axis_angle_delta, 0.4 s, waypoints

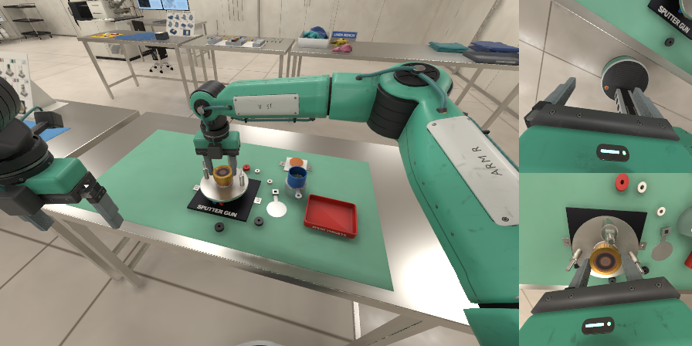R 583 93 106, 0 -1 -100, -6 -100 1, 57. L 347 300 207, 0 0 -100, 0 -100 0, 110. Camera 138 0 502, 74 -2 -68, -3 -100 0

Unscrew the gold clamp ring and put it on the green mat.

right position: 0.0 0.0 0.0; rotation: 0.01 0.00 1.00 52.2; gripper: 4.7
left position: 0.0 -0.1 0.0; rotation: 0.75 -0.66 0.02 0.1
